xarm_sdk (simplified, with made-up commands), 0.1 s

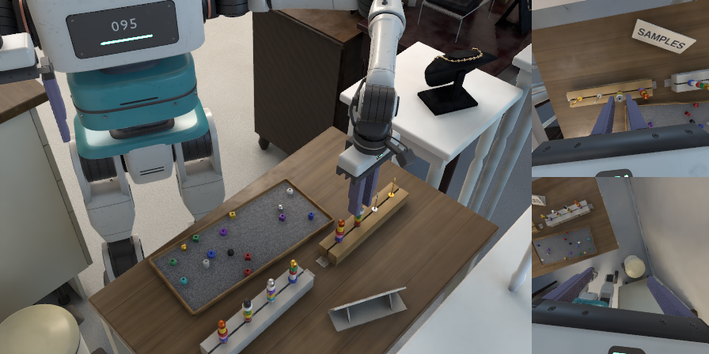R 426 -200 384, 0 0 -100, 0 -100 0, 128. L 478 381 97, 0 0 -100, 45 -89 0, 26. Camera 1153 -36 966, -66 21 -72, 30 95 0
right.set_servo_cartesian([425.6, -200.0, 384.0, -180.0, 0.0, 0.0])
right.set_gripper_position(850)
left.set_servo_cartesian([478.5, 381.4, 96.9, -180.0, -0.3, 26.8])
left.set_gripper_position(171)

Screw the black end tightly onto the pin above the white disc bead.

right.set_servo_cartesian([425.5, -200.1, 384.0, -180.0, 0.0, -0.1])
left.set_servo_cartesian([476.7, 359.9, 115.5, -180.0, -0.3, 27.3])
